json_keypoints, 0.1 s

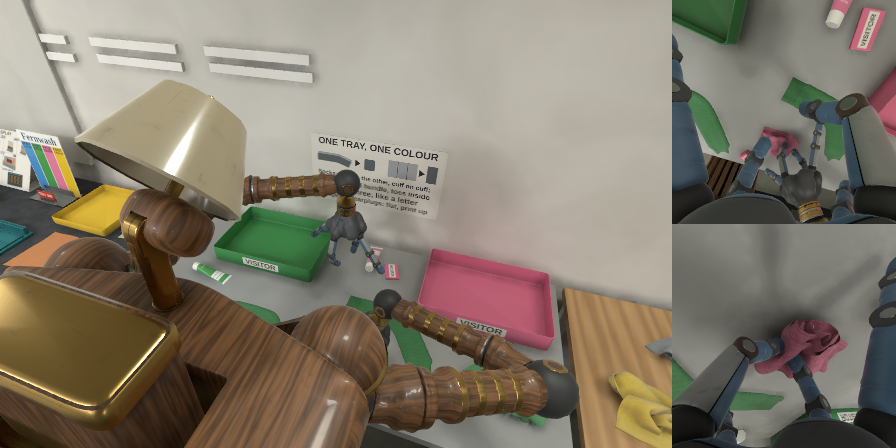R 508 -159 826, 8 30 -95, 23 92 31, 11, tips 0 -13 180, 144 0 159, 0 17 181, -144 0 159. L 708 -44 1029, 0 0 -100, 94 -34 0, 62, tips 0 41 179, 146 0 158, 0 -41 179, -145 0 158. Base. Camera -244 -368 1908, 75 28 -60, 35 -94 -1
{"right": {"points": [498.7, -195.2, 939.9, 504.1, -173.1, 821.1, 511.3, -144.9, 830.7], "thumb": [0.0, -12.8, 180.0], "index": [144.0, -0.1, 159.4], "middle": [0.2, 17.4, 180.6], "ring": [-144.0, 0.0, 159.5]}, "left": {"points": [708.6, -44.6, 1148.9, 746.9, -58.5, 1028.8, 669.8, -30.5, 1029.0], "thumb": [0.0, 41.0, 178.7], "index": [145.8, 0.2, 157.7], "middle": [0.0, -40.6, 178.9], "ring": [-145.5, 0.0, 158.1]}, "base": [0.0, 0.0, 0.000]}

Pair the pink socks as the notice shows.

{"right": {"points": [499.1, -193.1, 939.3, 505.7, -166.4, 822.0, 510.3, -147.9, 828.2], "thumb": [0.0, -5.8, 179.0], "index": [145.4, -0.1, 158.6], "middle": [0.2, 15.9, 179.2], "ring": [-145.9, 0.0, 157.7]}, "left": {"points": [708.8, -44.6, 1148.7, 747.2, -58.5, 1028.7, 670.0, -30.4, 1028.8], "thumb": [0.0, 41.1, 178.7], "index": [146.1, 0.3, 157.4], "middle": [0.0, -40.8, 178.9], "ring": [-146.4, 0.0, 157.5]}, "base": [-0.2, 0.2, 0.000]}
